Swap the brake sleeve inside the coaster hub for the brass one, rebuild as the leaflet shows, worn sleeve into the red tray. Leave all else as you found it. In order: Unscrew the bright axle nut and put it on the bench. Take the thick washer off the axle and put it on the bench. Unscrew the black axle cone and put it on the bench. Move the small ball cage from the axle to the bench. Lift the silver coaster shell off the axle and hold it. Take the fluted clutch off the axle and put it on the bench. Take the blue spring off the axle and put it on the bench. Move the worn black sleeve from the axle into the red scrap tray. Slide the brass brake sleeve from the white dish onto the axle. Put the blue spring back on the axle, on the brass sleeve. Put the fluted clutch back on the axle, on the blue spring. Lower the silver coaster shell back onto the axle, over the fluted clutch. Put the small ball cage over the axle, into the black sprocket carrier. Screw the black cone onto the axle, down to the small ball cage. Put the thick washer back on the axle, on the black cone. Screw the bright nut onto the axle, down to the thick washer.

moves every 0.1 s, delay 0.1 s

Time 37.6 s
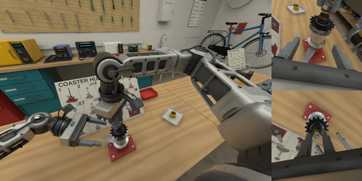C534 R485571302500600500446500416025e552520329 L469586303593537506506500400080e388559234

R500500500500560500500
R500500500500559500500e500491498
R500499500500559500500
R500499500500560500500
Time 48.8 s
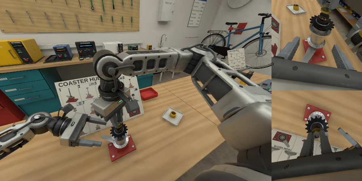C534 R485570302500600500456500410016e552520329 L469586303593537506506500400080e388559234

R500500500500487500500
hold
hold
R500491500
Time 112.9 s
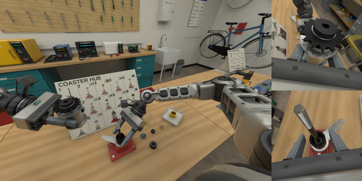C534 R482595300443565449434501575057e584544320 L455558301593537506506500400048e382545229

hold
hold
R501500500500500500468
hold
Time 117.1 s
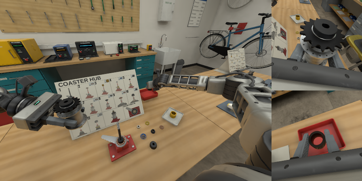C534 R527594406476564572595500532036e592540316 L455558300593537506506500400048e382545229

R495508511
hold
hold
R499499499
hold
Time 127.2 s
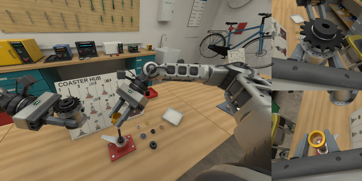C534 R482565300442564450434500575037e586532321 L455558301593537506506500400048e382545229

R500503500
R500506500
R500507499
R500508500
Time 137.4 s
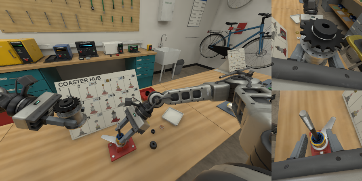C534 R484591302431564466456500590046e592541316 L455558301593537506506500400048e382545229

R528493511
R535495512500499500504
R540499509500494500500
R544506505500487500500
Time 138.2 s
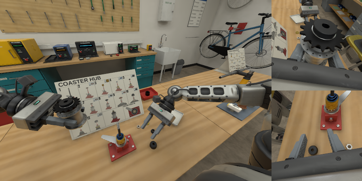C534 R516595306442564449434500575050e608537302 L455558301593537506506500400048e382545229

R522531497500490500500
R510525498
R502514499
R500505500
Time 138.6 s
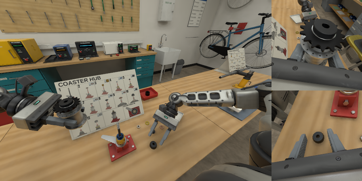C534 R524606305449564442425500566050e607540302 L455558301593537506506500400048e382545229

R500501500500500499500
hold
hold
R498505497
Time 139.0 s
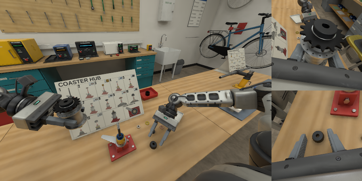C534 R524607305449564442425500566050e607540303 L455558301593537506506500400048e382545229

R496511495
R496513494
R497512496
R498511497
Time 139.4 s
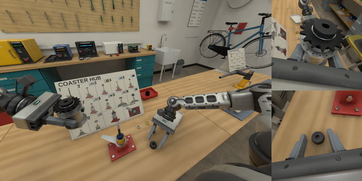C534 R522611303450564442425500566050e606542303 L455558301593537506506500400048e382545229

R499509498
R499505499
hold
hold
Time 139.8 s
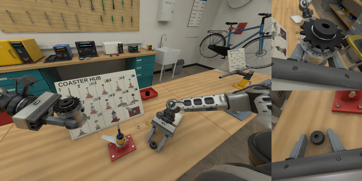C534 R522614303449564442425500566050e605543304 L455558301593537506506500400048e382545229

R500500500500500500467
hold
hold
hold
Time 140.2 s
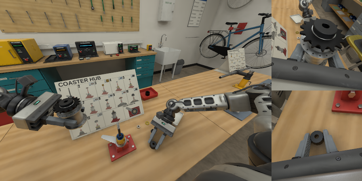C534 R522614303449564442425500566031e605543304 L455558301593537506506500400048e382545229

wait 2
R500489499
R499476499
R494461500
R489452500
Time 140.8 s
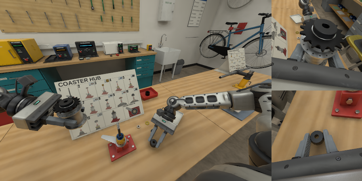C534 R521607303450565443425500566031e606541303 L455558301593537506506500400048e382545229

R482449499e499489503
R476450498e493491509
R473451498e489493513
R473452499
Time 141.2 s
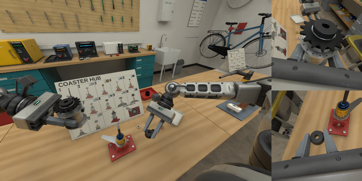C534 R513586302450565443425500566031e606537304 L455558301593537506506500400048e382546229

R472452499
R470455498
R467464498
R465475498
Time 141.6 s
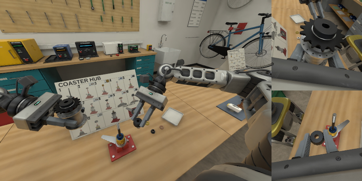C534 R501567302450565443425501566031e599535311 L455559301593537506506500400048e382546229

R463486498
R464495499e470497519
R474505499e477499513
R487511499
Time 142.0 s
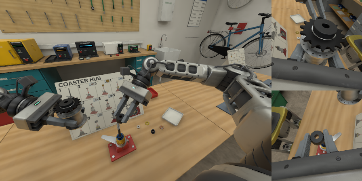C534 R485563301450565442425501566031e584533322 L455558301593537506506500400048e382545229

R496509500
R499503500
hold
hold
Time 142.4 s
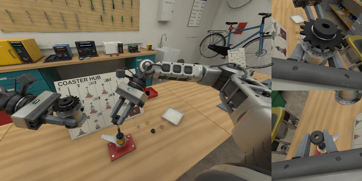C534 R483564301449564442425500566031e583534322 L455557301593537506506500400048e382545229

R501503500
R501505500
R501507500
R501508500
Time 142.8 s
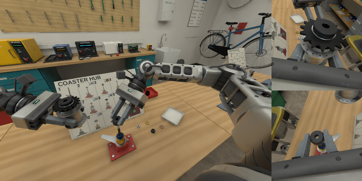C534 R483566301449564443425500566031e583534322 L455557301593537506506500400048e382545229

R501511499
R500515499
R500521500
R500525500
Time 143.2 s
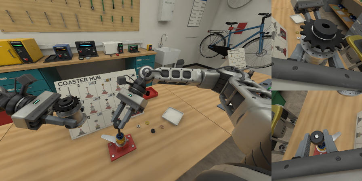C534 R484573301449564442425500566031e583537322 L455557301593537506506500400048e382545229

R500526500
R500525500
R501521500
R501516500
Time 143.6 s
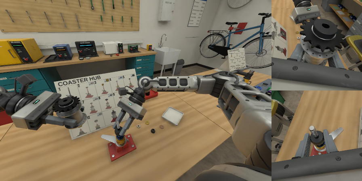C534 R484583301450564442425500566031e583541322 L455557301593537506506500400048e382545229

R500511500
R500509500
R500506500
hold
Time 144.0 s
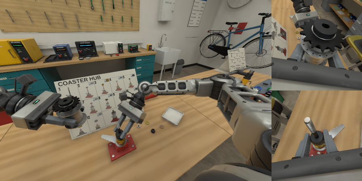C534 R484587301450564442425500566031e582543321 L455557301593537506506500400048e382545229

hold
R500500500500500500515
hold
hold
hold
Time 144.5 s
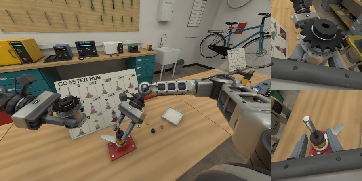C534 R484587301449564442425500566046e582543321 L455557301593537506506500400048e382545229

R502499501
R507496507e505494498
R514493515 L502498500
R521491522 L510498500
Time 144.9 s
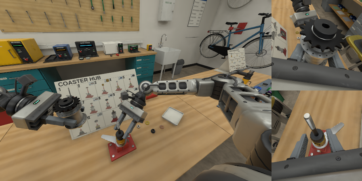C534 R485587303449564442425500566046e583543321 L455558301593537506506500400048e382546229

R525490527501499500500 L520497501
R529492531505492496500 L530495501
R534496532510483492500 L536494502
R541496527516475490500 L538495502
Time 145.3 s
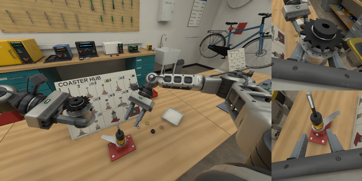C534 R499584317460571442418500557046e587539320 L467557301593537506506500400048e384546234

R549495522521470489492e499483502 L538495502
R553498515524469490500e509482496 L538494501
R552504511524469493500 L537494501
R545513508523470496500 L532499502e510495518
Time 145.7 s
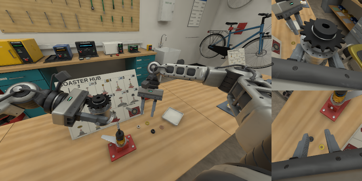C534 R517583323489589455403499523038e588534319 L481555302593537506506500400048e387545240

R538520508523471498500 L525503502
R532527508523472500500 L513510501
R528531508521473502500 L504515500
R522534506517478503500 L500519500
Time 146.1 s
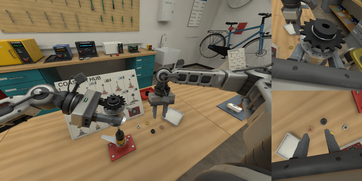C534 R533592327503599485402500480038e598533312 L490558303593537506506500400048e391545246

R516534504512484503500 L500520500
R509530502506492502500 L500521500
R504524501 L500523500
R501514500 L499525499
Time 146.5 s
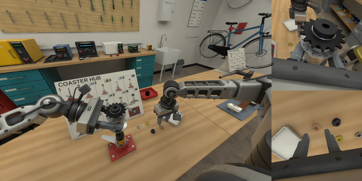C534 R538606329500600500408500462038e605536305 L490567303593537506506500400048e391550245

L500525499
L500524500
L500524500
L500525500
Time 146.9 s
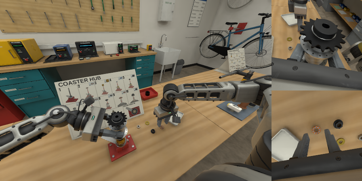C534 R539608329500600500408500462038e605537306 L490579303593537506506500400048e393556244

L500524500
L500522499
R501500500 L499519499
L499511500
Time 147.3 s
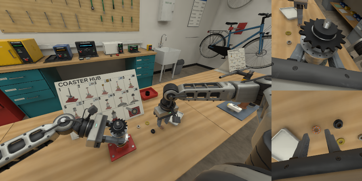C534 R539608329500600500408500462038e605537305 L490589303593537506506500400048e395562243

hold
L500498500
hold
hold
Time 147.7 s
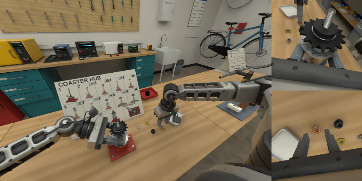C534 R539608329500600500407500462038e605536305 L490591303593537506506500400048e395563242

hold
R500506500 L500500500
R500512500 L500502499
R500514500 L500503499
R500512500 L500504499
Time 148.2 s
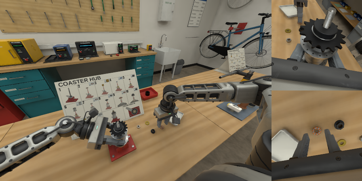C534 R539611329500600500407500462038e604537306 L490592302593537506506500400048e395564242

R500510500 L500505500
R500508500 L500505500
R500505500
hold
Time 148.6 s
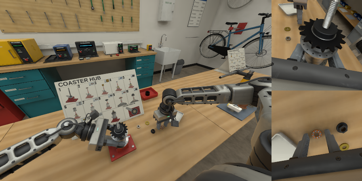C534 R539615329500600500408500462038e604538306 L490594302593537506506500400048e396565242

hold
R500500500500500500476
hold
hold
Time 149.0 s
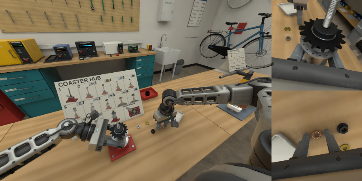C534 R539616329500600500408500462024e604538307 L490594303593537506506500400048e396565242

hold
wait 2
R500489500 L500500500500500500531
R500477499 L499500500
R496464498 L489498499e495494497
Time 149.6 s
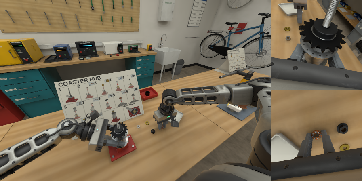C534 R539614329500600500408500462024e604538306 L490594303593537506506500400059e396565242

R491456495 L478496498
R483453492 L468493498
R478455489500500500500 L463491498
R474456488e483489517 L459490498e492496491
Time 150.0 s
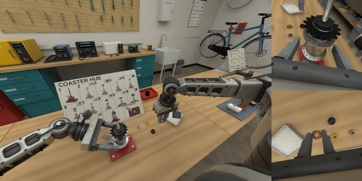C534 R535597327500600500407500462024e604535307 L482592302593537506506500400079e392563238

R473457487 L458490498e487490484
R471459486 L455489497
R469462485 L450487497
R465466483 L448487497
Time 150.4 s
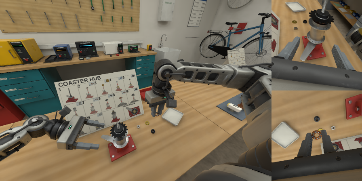C534 R524578321500600500408500462024e595530314 L464588301593537506506500400079e387558231

R461470481 L450488497
R458477480 L460490498
R456483479e450482517 L472493498
R455489479 L486496499
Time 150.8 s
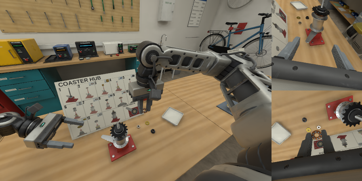C534 R505565312501600500408501462024e572522326 L442582300593537506506500400079e383554225

R455494479
R462499481
R471504486
R482510492
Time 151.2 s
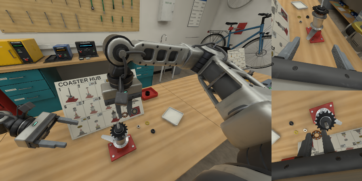C534 R490562305501600500408501462024e557519328 L440581300593537506506500400079e383554225

R491513496
R497510498
hold
hold
